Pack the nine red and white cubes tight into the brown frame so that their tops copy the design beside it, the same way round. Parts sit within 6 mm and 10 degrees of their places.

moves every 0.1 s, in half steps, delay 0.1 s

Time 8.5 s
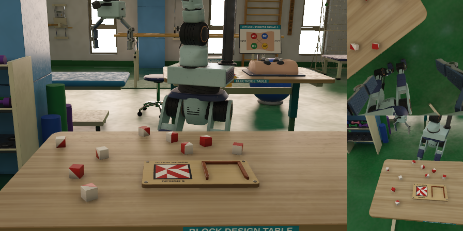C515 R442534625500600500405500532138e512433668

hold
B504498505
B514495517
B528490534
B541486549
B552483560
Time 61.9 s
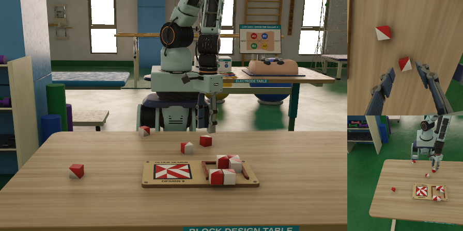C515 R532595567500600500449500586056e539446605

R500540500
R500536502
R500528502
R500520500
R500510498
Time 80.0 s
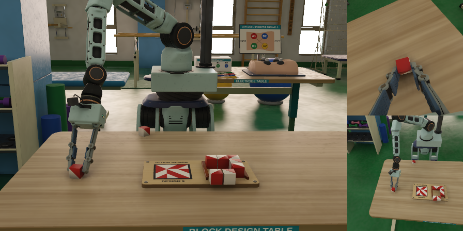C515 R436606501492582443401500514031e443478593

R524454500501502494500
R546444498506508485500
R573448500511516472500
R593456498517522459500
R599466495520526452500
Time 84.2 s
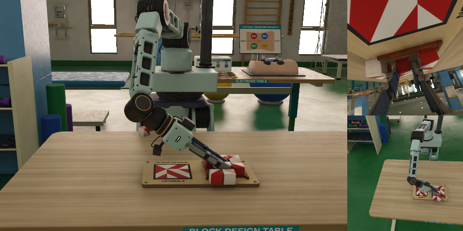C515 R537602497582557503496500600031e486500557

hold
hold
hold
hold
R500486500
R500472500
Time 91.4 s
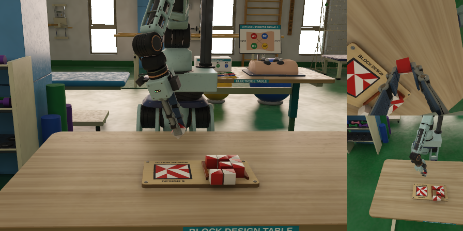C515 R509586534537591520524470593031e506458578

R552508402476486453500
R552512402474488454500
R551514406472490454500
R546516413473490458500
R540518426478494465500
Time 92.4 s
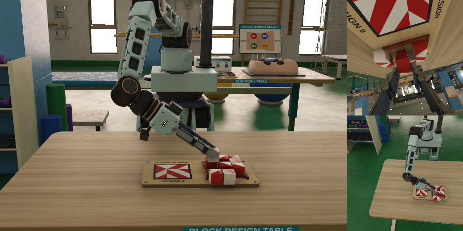C515 R528592497582558503496500600031e482493560

hold
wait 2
R502504500
R502508500
R502516500
R500524500
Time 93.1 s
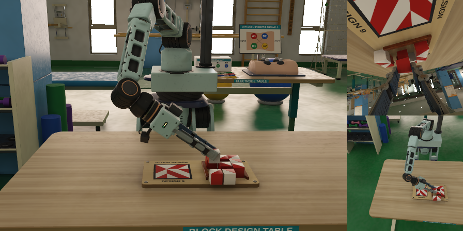C515 R529593496582557503496500600031e482494559

R502528500
R506526499500502500500
R506524501
R502520500
R498516500
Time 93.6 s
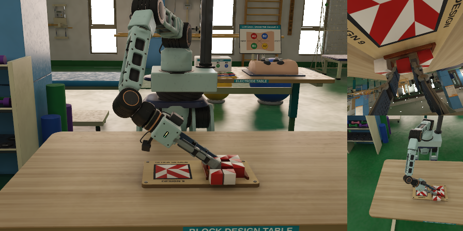C515 R529599496582557502497500600031e482499558

R496514501
hold
hold
hold
hold
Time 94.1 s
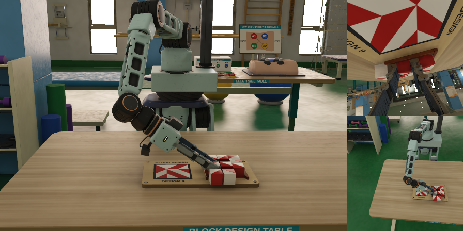C515 R529602496582557502497500600031e481501558

R500500500500500500510
R500500500500500500506
hold
hold
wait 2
R500488500
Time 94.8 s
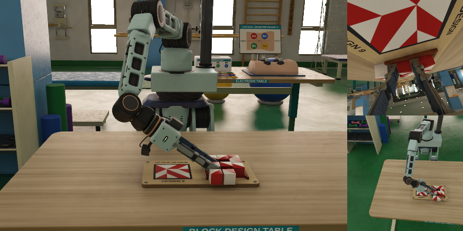C515 R529602496582557502497500600037e482501558

R500474500
R500456500
R502448500498498502500
R503442493491492508500
R506442485480484516483
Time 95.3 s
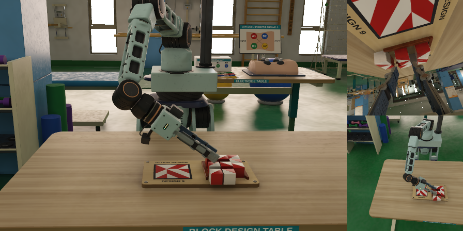C515 R529592496581558502496502600037e482494559

R507448472468472524500
R510458462461464531500
R512470451461460533500
R515482445461456533500
R515500445463454535500
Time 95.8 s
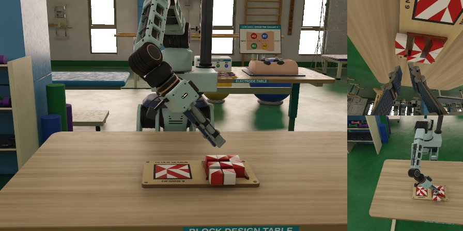C515 R532581487563577502463527589020e493483561

R515514447467452534500
R514526453471450533500
R513538459473448535500
R513546471477448534500
R511550480479446534500
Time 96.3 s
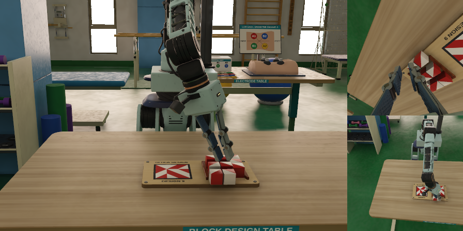C515 R535587474534594502419529552020e507493557

R508554488483446533500
R507550495489450530500
R506544499493458528500
R502536502494466523500
R503524504496476515500
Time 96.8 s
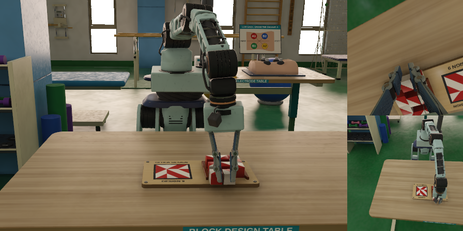C515 R537600472507600501400506507020e520504555

R501516504500484510500
R500508502501492506500
hold
hold
hold
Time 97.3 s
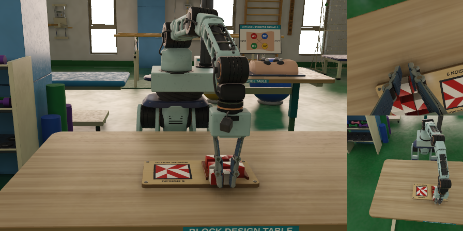C515 R537603473500600500400500497020e524507555

R500500502
R499502506
R498502511
R498500511
R500500510
R500500512
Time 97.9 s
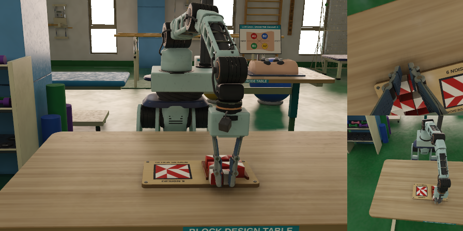C515 R537603474500600500400500497020e524503556

R500502512
R500500510
R500500510
R498500511
R498500511
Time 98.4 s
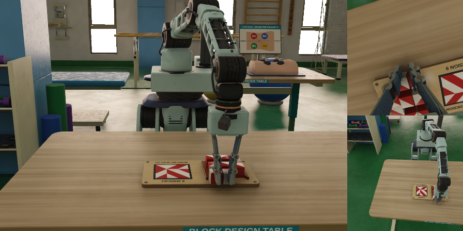C515 R537603477500600500400500497020e525499557

R500500510
R500500512
R500500510
R500500510
R500500510
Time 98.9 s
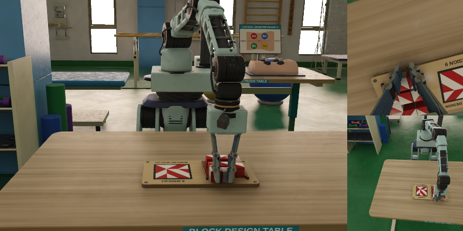C515 R537603480500600500400500497020e525495558

R500500512
R500500512
R500500510
R500500510
R500500510
